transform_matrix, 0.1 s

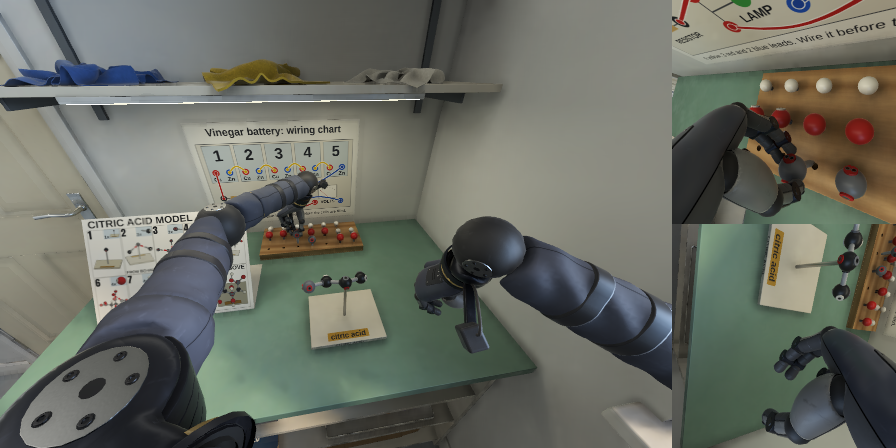R 475 29 209, 46 -44 -77, 1 87 -49, 40, tips 15 19 124, 24 74 126, 7 74 125, -10 40 66, -21 39 60. L 591 576 96, -13 -19 -97, -1 -98 19, 24, tips 16 -25 124, 24 -64 125, 6 -63 126, -10 -42 56, -22 -42 51. Base. Head 36 34. Camera 122 52 590, 67 49 -56, 58 -81 0
right matrix: -0.889 0.007 0.458 0.475 -0.221 0.869 -0.442 0.029 -0.401 -0.495 -0.771 0.209; gripper: 0.040; thumb: 0.015 0.019 0.124; index: 0.024 0.074 0.126; middle: 0.007 0.074 0.125; ring: -0.010 0.040 0.066; little: -0.021 0.039 0.060
left matrix: 0.992 -0.013 -0.129 0.591 -0.037 -0.981 -0.188 0.576 -0.124 0.191 -0.974 0.096; gripper: 0.024; thumb: 0.016 -0.025 0.124; index: 0.024 -0.064 0.125; middle: 0.006 -0.063 0.126; ring: -0.010 -0.042 0.056; little: -0.022 -0.042 0.051
base: 0.000 0.000 0.000
head: 0.624 0.589

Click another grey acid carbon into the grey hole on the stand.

right matrix: -0.889 0.007 0.459 0.475 -0.221 0.869 -0.442 0.029 -0.402 -0.494 -0.771 0.209; gripper: 0.041; index: 0.024 0.075 0.126; ring: -0.010 0.040 0.065; little: -0.022 0.039 0.059
left matrix: 0.992 -0.013 -0.129 0.592 -0.037 -0.981 -0.188 0.575 -0.124 0.191 -0.974 0.095; gripper: 0.010; thumb: 0.016 -0.033 0.122; index: 0.023 -0.061 0.124; middle: 0.006 -0.059 0.124; ring: -0.010 -0.043 0.056; little: -0.021 -0.042 0.051
head: 0.623 0.590
